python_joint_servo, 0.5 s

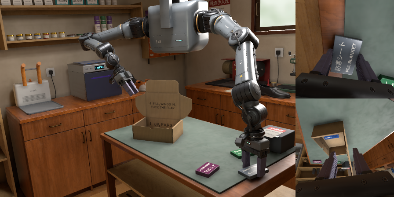R joints 68 65 -90 135 -52 -1 52, 291 -124 1052, -8 57 -82, -98 -18 -2, 40. L joints 71 45 -123 40 -47 24 -109, 499 577 854, 0 0 -100, -45 -89 0, 57. Torso joints 717. Base. Camera 1471 839 1359, -79 -58 -22, -58 81 -7
right.servo_j([1.187, 1.138, -1.578, 2.351, -0.907, -0.020, 0.901])
right.gripper.move(0.040)
left.servo_j([1.235, 0.794, -2.141, 0.692, -0.816, 0.414, -1.905])
left.gripper.move(0.057)
torso.move(0.717)
base.move(0.000, 0.000, 0.000)

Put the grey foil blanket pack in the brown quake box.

right.servo_j([1.187, 1.141, -1.578, 2.352, -0.908, -0.019, 0.900])
left.servo_j([1.417, 0.944, -2.115, 0.964, -0.952, 0.289, -1.895])
left.gripper.move(0.055)
